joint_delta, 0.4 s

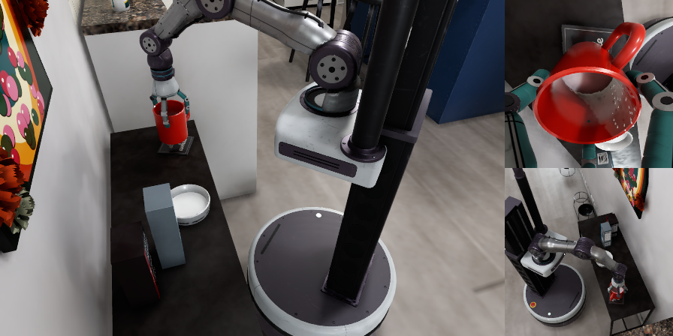R joints -8 61 71 48 -168, 518 68 130, -1 0 -100, -100 6 1, 84, tips 0 -51 123, 42 24 123, -41 24 123. Torso joints 519. Camera -130 755 728, 35 -66 -67, -88 -47 0

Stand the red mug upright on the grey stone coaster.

R510527487482500486t500538492i457471482m543474482
